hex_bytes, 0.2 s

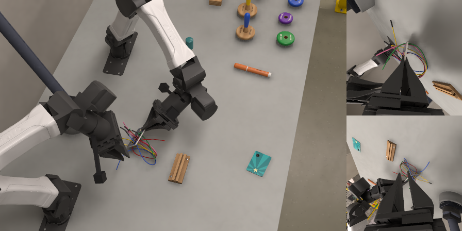R -170 1120 654, 41 89 18, -87 44 -21, 15. L -130 1226 809, -71 50 -50, 68 65 -33, 2. Camera 1278, -3 82 57, 100 4 0

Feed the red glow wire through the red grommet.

800800800800800800CCC86F84886488B7F4756FFF
